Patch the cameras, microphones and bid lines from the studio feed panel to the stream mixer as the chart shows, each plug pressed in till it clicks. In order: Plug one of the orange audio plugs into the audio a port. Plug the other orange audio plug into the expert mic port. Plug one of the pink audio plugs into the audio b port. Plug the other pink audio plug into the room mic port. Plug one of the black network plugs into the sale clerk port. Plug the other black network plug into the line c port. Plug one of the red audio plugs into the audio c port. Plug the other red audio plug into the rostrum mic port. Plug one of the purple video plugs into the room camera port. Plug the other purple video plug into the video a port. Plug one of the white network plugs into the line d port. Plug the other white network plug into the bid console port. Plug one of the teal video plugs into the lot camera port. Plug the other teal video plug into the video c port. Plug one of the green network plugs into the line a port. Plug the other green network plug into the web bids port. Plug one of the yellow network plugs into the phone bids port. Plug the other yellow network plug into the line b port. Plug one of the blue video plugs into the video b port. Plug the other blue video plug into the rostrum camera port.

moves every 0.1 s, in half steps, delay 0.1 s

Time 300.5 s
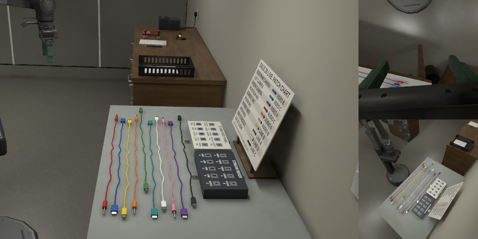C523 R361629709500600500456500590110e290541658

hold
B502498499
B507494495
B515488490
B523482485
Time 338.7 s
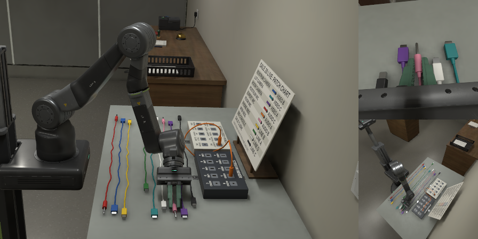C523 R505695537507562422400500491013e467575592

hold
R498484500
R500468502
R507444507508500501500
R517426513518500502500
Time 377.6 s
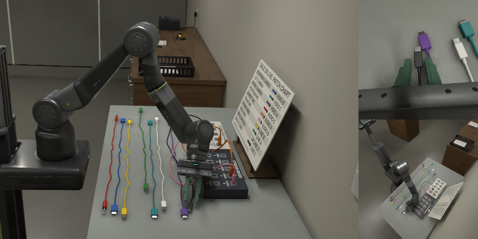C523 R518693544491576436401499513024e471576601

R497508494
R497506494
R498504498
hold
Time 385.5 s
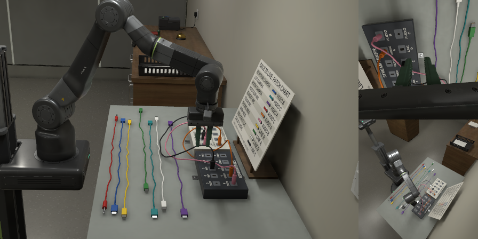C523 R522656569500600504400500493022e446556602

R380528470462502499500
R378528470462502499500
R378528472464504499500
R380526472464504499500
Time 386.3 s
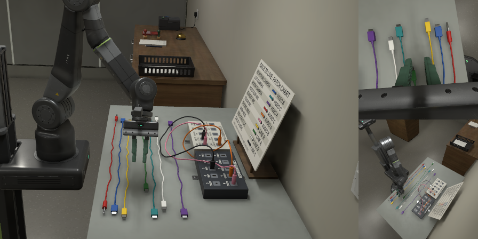C523 R471667556500587450400499499022e420545609

R404534474470504499500
R438550479480502500500
R469562483488500501500
R491554487
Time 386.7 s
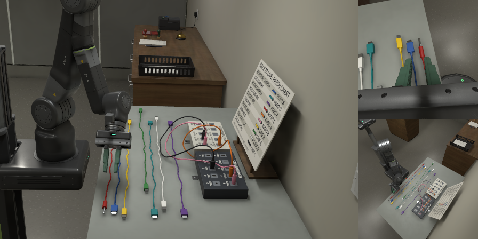C523 R451675550499575433400500502022e424546601

R499538494
R500518498500500498500
R500504500
hold
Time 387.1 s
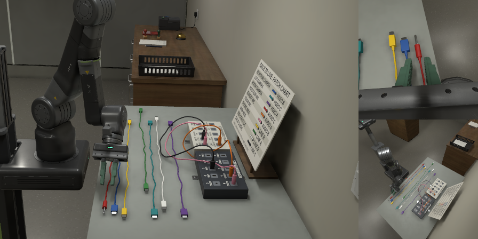C523 R450684549498573432400499502022e435552592

hold
hold
hold
R499506494496500500503
R499514486490500501500
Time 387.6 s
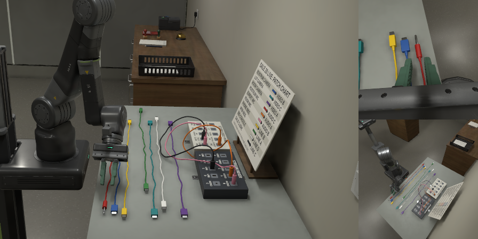C523 R450684548499573432400500502022e434552592

R498526474484500501500
R499534466480500500500
R499532470484500501500
R498526480490500499500
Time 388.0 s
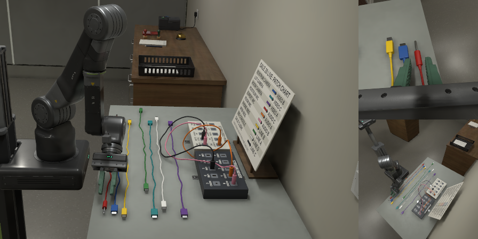C523 R450690542498564423400499502025e444561582

R497520488
R499516490498500500500
R499510494
R498506498
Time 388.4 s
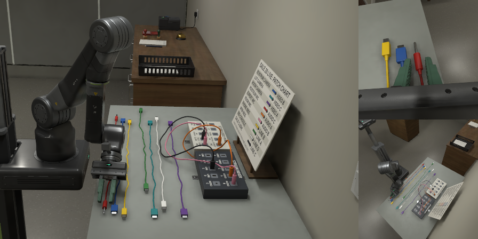C523 R450695539498562421400500502025e450568574

R498502500
hold
hold
R500498502500500500475
hold
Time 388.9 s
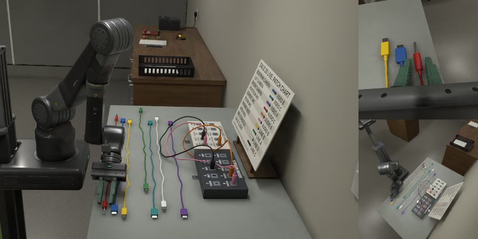C523 R449695539498562421400500502025e451569573

hold
hold
hold
hold
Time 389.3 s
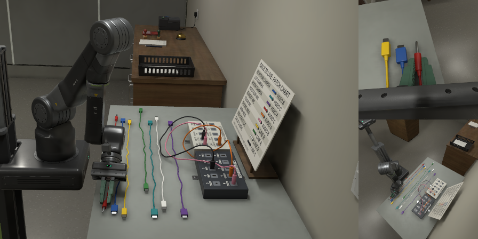C523 R450695539498562421400500502012e451569573

hold
hold
R498488500
R500472502
R514456505506500501500
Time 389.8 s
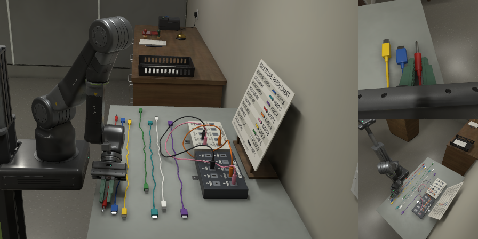C523 R450693539498562421400500502012e450568573

R529448509514500499500
R551454514524498500500
R569464520532498501500
R578470523536498499500
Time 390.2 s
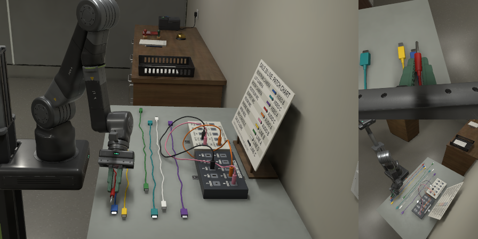C523 R458684541498572430400499501012e438556587

R574474522534498499500
R570476522532498501500
R570476522532498501500
R570474524534498501500
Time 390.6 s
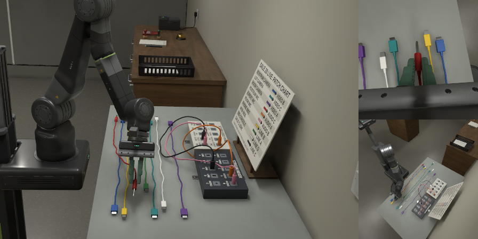C523 R474678545500587451400500499012e433550599

R574472526538498501500
R590468530546498502500
R605462535552496502500
R611458538554496503500
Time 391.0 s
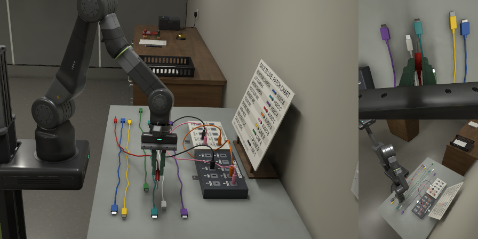C523 R493672551500598479400500498012e435551600

R609454537554496503500
R607454535554496503500
R606454533554496503500
R604456533554498503500
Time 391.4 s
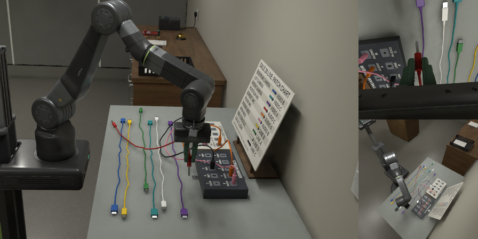C523 R518662559499598518400500494012e447559594

R594464530552498504500
R574486522544498504500
R553512515536500503500
R528540506526500502500
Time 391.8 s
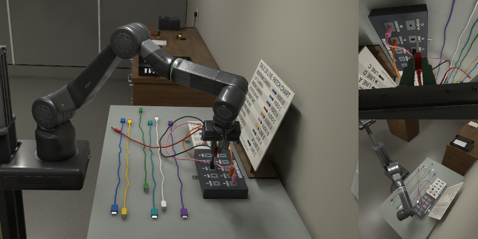C523 R537656564496586550400500491012e463574585

R508558501518502504500
R500564500512502503500
R498558502508500501500
R496542502
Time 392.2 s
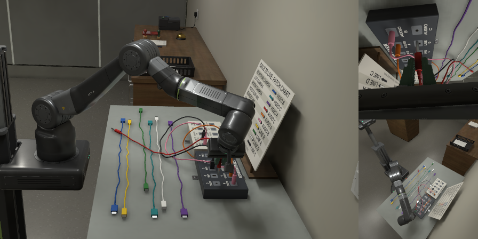C523 R540668564494579561400500491012e471585578

R496524500
R496510500
R498502502
hold
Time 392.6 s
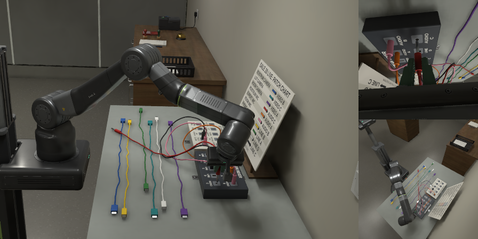C523 R540673564494579561400500491012e472588577

R498498502
hold
R496502504
R496508504500502500500
R498512504
R498512504
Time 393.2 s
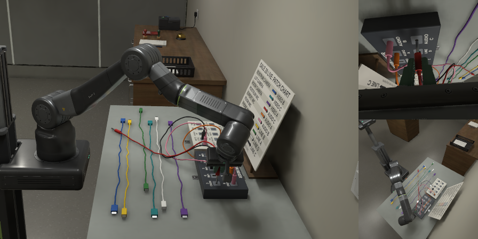C523 R539674565495579561400500492012e472588577

R498510504
R498510502
hold
hold
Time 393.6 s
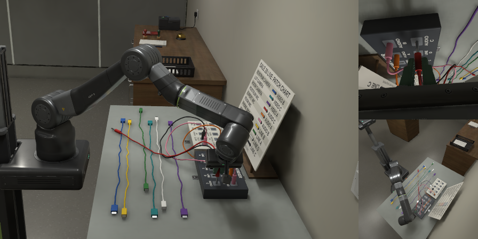C523 R539675565495578562400500492012e473589577

R498508504
R498504504
R498500504
R498496502
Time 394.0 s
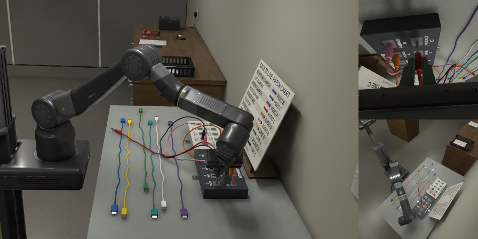C523 R539675565495578562400500492012e473589577

hold
hold
hold
hold
R498500502
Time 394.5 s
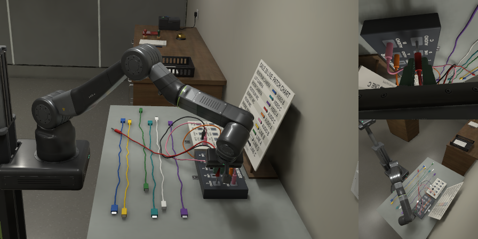C523 R539675565495579561400500492012e473588577

R498502502
R498504502
R498506502
hold
R498506502500500500500
R498504504
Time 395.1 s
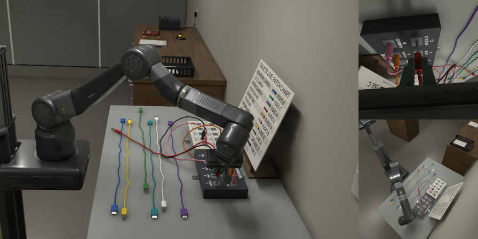C523 R539675565495578562400500492012e473589577

hold
hold
hold
R500506504
R500504504
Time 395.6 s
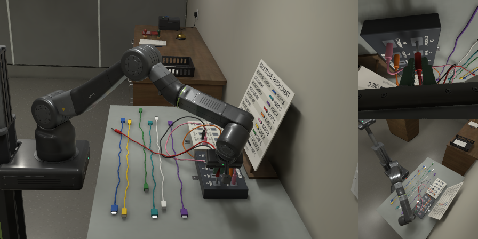C523 R539675565495578562400500492012e473589577

hold
R500504502
R498504500
hold
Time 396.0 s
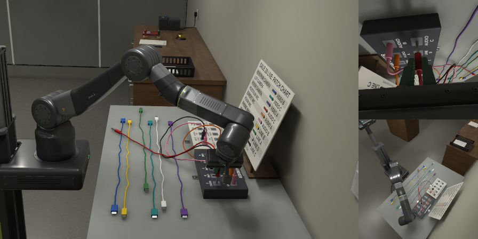C523 R539675565494578562400499492012e473589577

R496504502
R494504501
R494506503
hold
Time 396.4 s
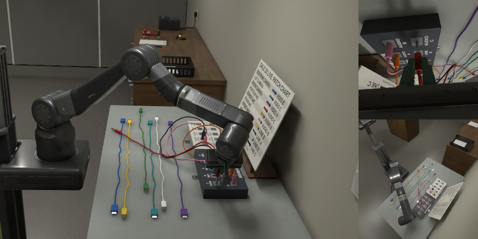C523 R539675565496578562400501492012e473589577

R496504506
hold
R495504508
R498504504
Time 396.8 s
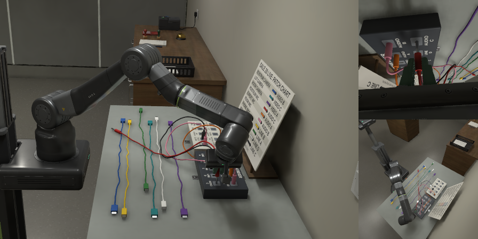C523 R539676565495578562400500492012e472588577

hold
R498502500
hold
R496502500500500500500
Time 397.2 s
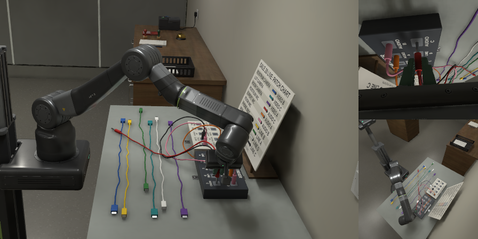C523 R539676565495578562400500492012e473589577

R498504502
R498506502500500500500
R498506502500500498500
R498508502
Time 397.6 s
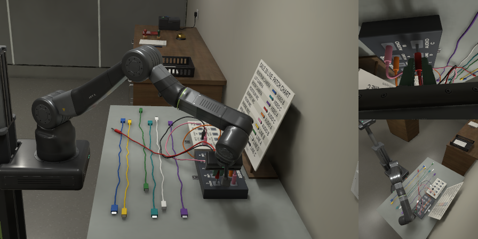C523 R539678565495578562400500492012e473589577

R498510502
hold
R500508504500500500500
R500508504502500500500
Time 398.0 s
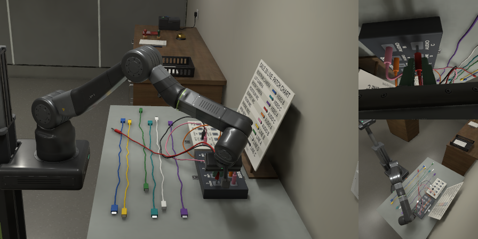C523 R539678565496578563400501492012e473590576

hold
R498504504
R497504506500500500500
R498504504
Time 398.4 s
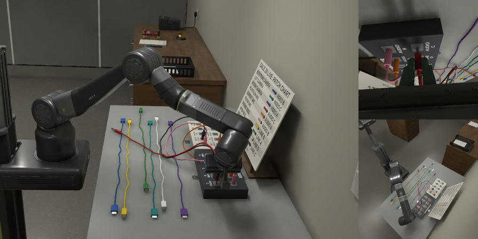C523 R539679565496577564400501492012e474591576

R498506504
R498506504
R497506506500500502500
R497508506
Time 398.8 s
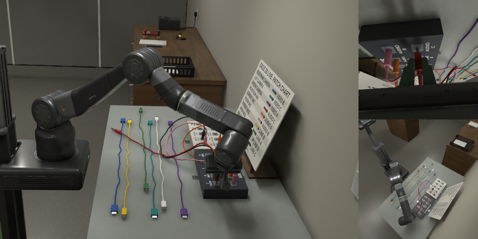C523 R539680565496577564400501492012e474591576

R497508506502500500500
hold
hold
R499506506500500500500
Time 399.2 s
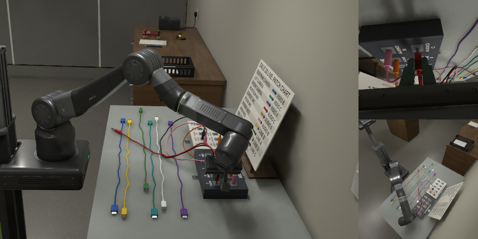C523 R539680565496576565400501492012e474592575

R499506506502500500500
R498498502500500500500
hold
hold
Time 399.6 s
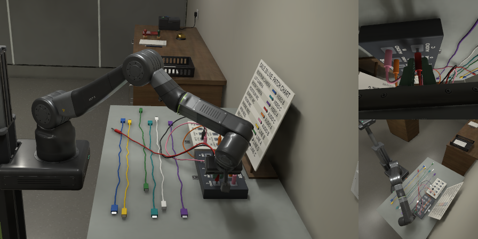C523 R539680565495575565400501492012e474592575

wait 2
R498504504
R499510506
R499516508
R499522510
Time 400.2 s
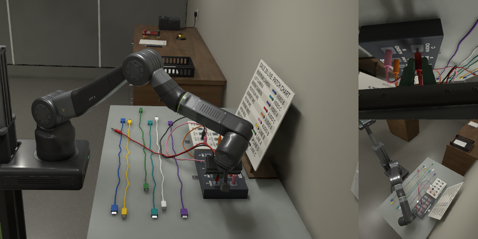C523 R539680565495575565400501492012e474592575

R499528510
R499530510
R499524510
R497518510
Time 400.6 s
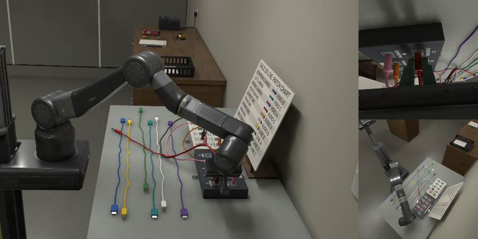C523 R539683565495575566400501492012e475593575

R497514510
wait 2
R499508510
R499504508498500500513
hold
R497502508
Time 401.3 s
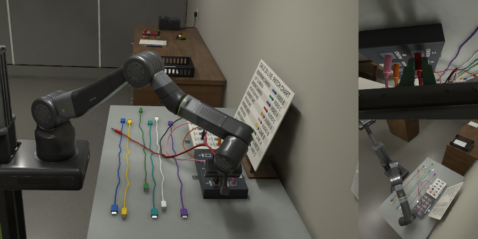C523 R539683565495576565400501492012e475593575

hold
hold
R498498502
hold
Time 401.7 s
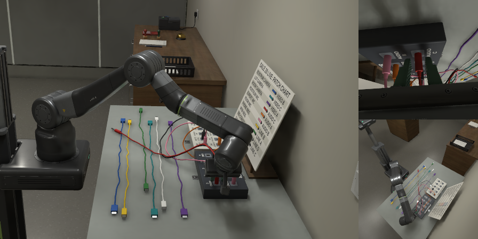C523 R539683566495576565400501492025e475593575

hold
hold
R499488492
R500472480498500500500
R501446470486500499500
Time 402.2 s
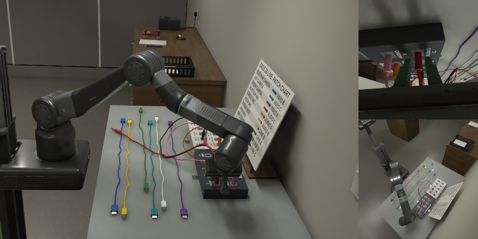C523 R540682565496576565400501492025e475593575

R501424466472500498500
R499404466456500496500
R497400470446504497497
R485412489446512497500
